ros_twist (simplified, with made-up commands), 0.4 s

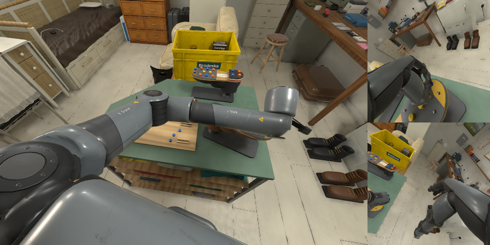R 503 -334 1283, 0 0 -100, 100 0 0, 96, tips 17 -13 122, 29 106 123, 6 107 125, -18 107 121. L 553 -179 907, 1 0 -100, -88 47 -1, 0, tips 17 -35 106, 24 -49 107, 6 -44 73, -13 -40 65. Base. Head 21 53. Camera 117 28 1368, 57 22 -79, 36 -93 0

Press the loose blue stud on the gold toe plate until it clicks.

right_twist: {linear: {x: 0.000, y: 0.000, z: 0.000}, angular: {x: 0.00, y: 0.00, z: 0.00}}
right_gripper: {position: 0.096}
right_thumb: {thumb_x: 0.000, thumb_y: 0.000, thumb_z: 0.000}
right_index: {index_x: 0.000, index_y: 0.000, index_z: 0.000}
right_middle: {middle_x: 0.000, middle_y: 0.000, middle_z: 0.000}
right_ring: {ring_x: 0.000, ring_y: 0.000, ring_z: 0.000}
left_twist: {linear: {x: 0.001, y: 0.001, z: -0.024}, angular: {x: 0.00, y: 0.00, z: 0.00}}
left_gripper: {position: 0.000}
left_thumb: {thumb_x: 0.000, thumb_y: 0.000, thumb_z: 0.000}
left_index: {index_x: 0.000, index_y: 0.000, index_z: 0.000}
left_middle: {middle_x: 0.000, middle_y: 0.000, middle_z: -0.004}
left_ring: {ring_x: 0.000, ring_y: 0.000, ring_z: -0.004}
cmd_vel: {linear: {x: 0.000, y: 0.000}, angular: {z: 0.000}}
head: {pan: 0.00, tilt: 0.00}
